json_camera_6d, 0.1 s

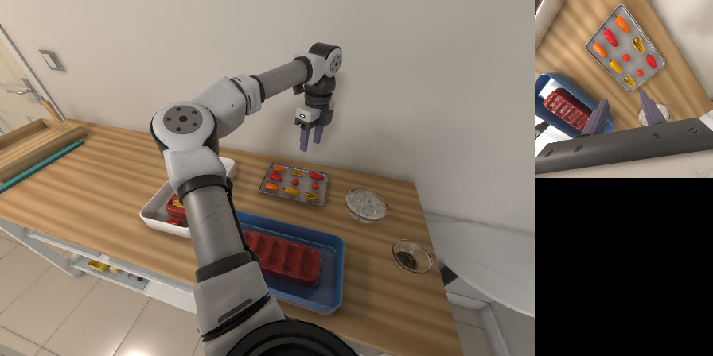R 129 -105 640, 0 74 68, 73 -46 50, 52. Base. Head 16 43. Camera 561, 0 -73 -68
{"arm": {"position": [0.129, -0.105, 0.640], "rotation": [-0.682, -0.496, 0.538, 0.732, -0.460, 0.502], "gripper": 0.052}, "base": [0.000, 0.000, 0.000], "head": [0.273, 0.749]}

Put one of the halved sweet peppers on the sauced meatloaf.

{"arm": {"position": [0.128, -0.111, 0.697], "rotation": [-0.792, -0.416, 0.446, 0.610, -0.541, 0.579], "gripper": 0.046}, "base": [0.000, 0.000, 0.000], "head": [0.272, 0.749]}
